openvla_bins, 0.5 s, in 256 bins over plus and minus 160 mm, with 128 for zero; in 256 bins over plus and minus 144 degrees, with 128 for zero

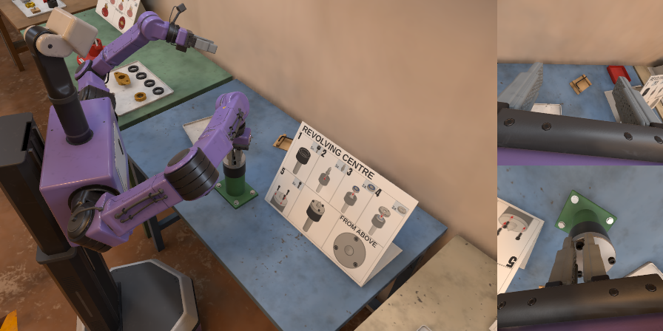R -43 -14 1288, 1 70 71, -98 -12 13, 14. L -129 -413 1439, 92 24 31, 19 40 -90, 94. Base. Camera 1883, -1 -70 -71

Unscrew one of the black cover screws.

128 128 128 128 128 128 0 128 128 128 128 128 128 255 128 128 128
